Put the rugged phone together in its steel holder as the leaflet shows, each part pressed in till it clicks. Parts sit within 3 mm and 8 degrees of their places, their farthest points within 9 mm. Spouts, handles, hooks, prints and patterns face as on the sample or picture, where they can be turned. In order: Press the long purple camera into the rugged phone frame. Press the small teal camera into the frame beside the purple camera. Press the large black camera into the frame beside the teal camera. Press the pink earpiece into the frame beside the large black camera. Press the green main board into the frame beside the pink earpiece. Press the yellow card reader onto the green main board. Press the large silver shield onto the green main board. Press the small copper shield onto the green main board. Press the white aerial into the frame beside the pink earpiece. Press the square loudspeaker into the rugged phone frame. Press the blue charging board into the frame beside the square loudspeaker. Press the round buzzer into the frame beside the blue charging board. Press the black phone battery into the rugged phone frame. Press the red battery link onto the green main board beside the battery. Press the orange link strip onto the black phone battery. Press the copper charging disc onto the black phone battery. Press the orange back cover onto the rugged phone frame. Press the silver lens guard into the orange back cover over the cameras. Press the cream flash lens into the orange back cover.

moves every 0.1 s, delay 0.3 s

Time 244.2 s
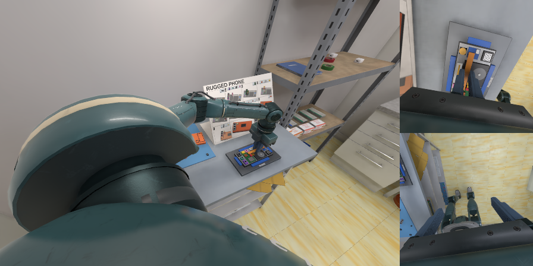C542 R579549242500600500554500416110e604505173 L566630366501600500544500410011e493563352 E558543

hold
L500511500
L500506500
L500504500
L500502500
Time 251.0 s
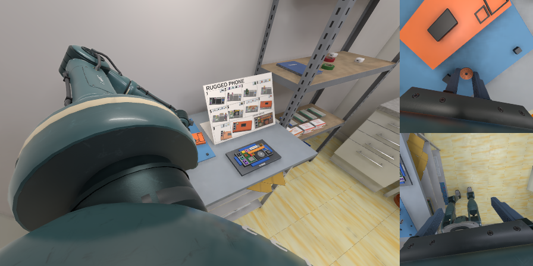C542 R579549242500600500554500416110e603505172 L480635359500600500582500443029e426529343 E558543

L538475500500492500500
L552482500500488500500
L561491499500485500500
L563497499500483500500
L564500499500483500500
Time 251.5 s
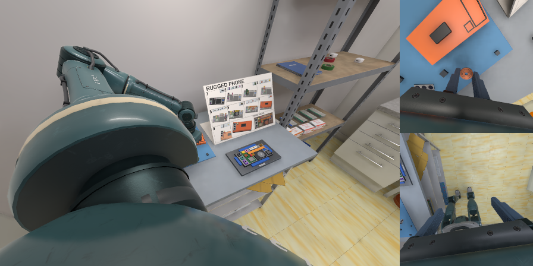C542 R579549242500600500554500416110e603505173 L491623360500600501586500449029e429533346 E558543

L564501500500483500500
L564501499500483500500
L563501499501483499500
L564500499501483499500e558519504
L563500499501484499500
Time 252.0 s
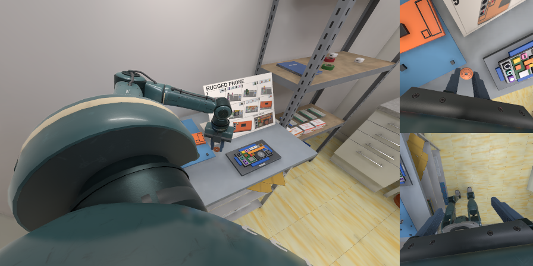C542 R579549242500600500554500416110e603505172 L524622359500600500597500477029e454552355 E558543

L560500499500484500500
L555501499500484500500
L546503500501487499500
L536505500501491499500
L522507500500495499500
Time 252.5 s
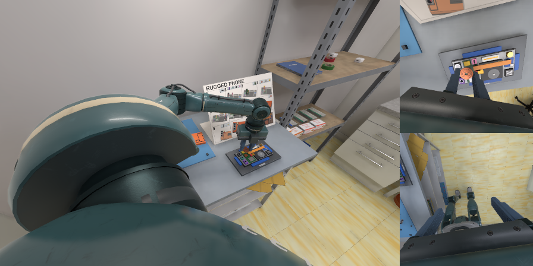C542 R579549242500600500554500416110e603505172 L556622359500600499600500508029e484560354 E558543

L511507500
L503506500
L501504500
hold
hold
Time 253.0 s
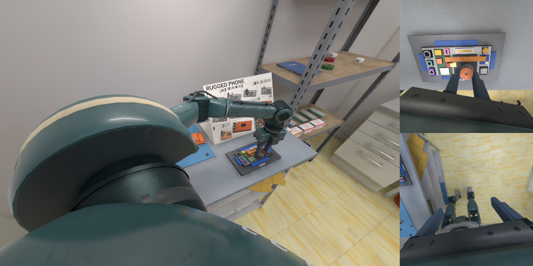C542 R579549242500600500554500416110e603505172 L570625359501600500598499520029e495563351 E558543

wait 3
L500504500
L500507500
L500508500
L500506500
L500505500
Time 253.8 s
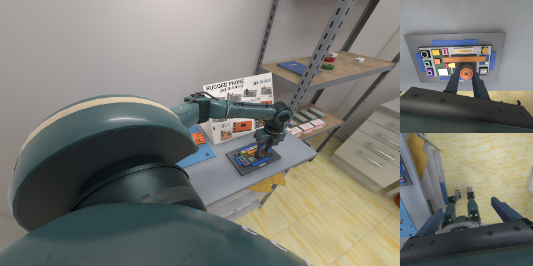C542 R579549242500600500554500416110e603505172 L570626359501600500598499519029e495564351 E558543

L500505500
L500506500
L500509500
L500513500
L499516500
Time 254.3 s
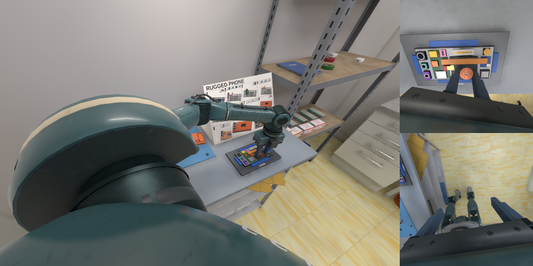C542 R579549242500600500554500416110e603505173 L570629359501600500598499519029e496565350 E558543

L499516500500500501500
L499515500
L499510500
L499505500
L499502500
